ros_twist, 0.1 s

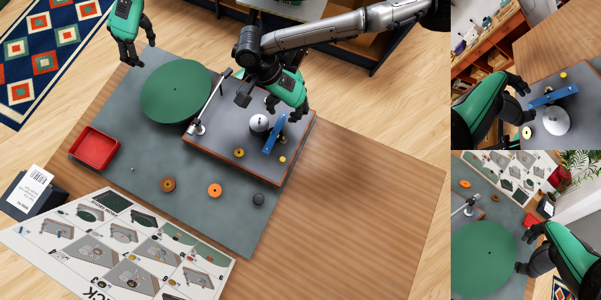R 441 -229 1050, -1 0 -100, 100 -8 -1, 48, tips 15 15 125, 24 79 126, 7 79 125, -10 40 66, -21 39 59. L 433 146 967, 3 -2 -100, 8 -100 2, 36, tips 15 -21 125, 23 -72 126, 6 -73 126, -10 -40 66, -21 -39 60. Base. Camera 745 163 1588, -25 -18 -95, -40 92 -6

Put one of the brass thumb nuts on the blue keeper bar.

right_twist: {linear: {x: 0.000, y: 0.000, z: 0.000}, angular: {x: 0.00, y: 0.00, z: 0.00}}
right_gripper: {position: 0.049}
right_thumb: {thumb_x: 0.000, thumb_y: 0.000, thumb_z: 0.000}
right_index: {index_x: 0.000, index_y: 0.000, index_z: 0.000}
right_middle: {middle_x: 0.000, middle_y: 0.000, middle_z: 0.000}
right_ring: {ring_x: 0.000, ring_y: 0.000, ring_z: 0.000}
right_little: {little_x: 0.000, little_y: 0.000, little_z: 0.000}
left_twist: {linear: {x: -0.034, y: -0.031, z: 0.026}, angular: {x: -0.01, y: 0.02, z: 1.77}}
left_gripper: {position: 0.036}
left_thumb: {thumb_x: 0.000, thumb_y: 0.000, thumb_z: 0.000}
left_index: {index_x: 0.000, index_y: 0.000, index_z: 0.000}
left_middle: {middle_x: 0.000, middle_y: 0.000, middle_z: 0.000}
left_ring: {ring_x: 0.000, ring_y: 0.000, ring_z: 0.000}
left_little: {little_x: 0.000, little_y: 0.000, little_z: 0.000}
cmd_vel: {linear: {x: 0.000, y: 0.000}, angular: {z: 0.00}}
